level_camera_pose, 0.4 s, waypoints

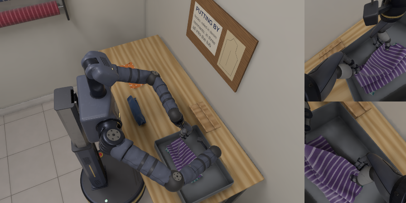R 293 1378 593, -50 84 -22, 60 52 60, 16, tips 15 31 125, 21 62 126, 4 63 125, -12 62 121, -28 64 109. L 201 1300 722, -18 96 -22, -92 -25 -30, 0, tips 13 -46 124, 22 -49 125, 8 -53 129, -12 -43 120, -28 -49 109. Base. Camera 1414, 1 79 61, 100 -1 0
R573844398450584478560552560016t500500500i500500500m500500500r500500500l500500500 L550825431482596478408475470000t500500500i500500500m500500500r500500500l500500500 B500500500

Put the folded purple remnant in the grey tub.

R574845399450584478560552560006t500505499i500493499m500494500r500493500l500492500 Lt506465481i496521489m496516490
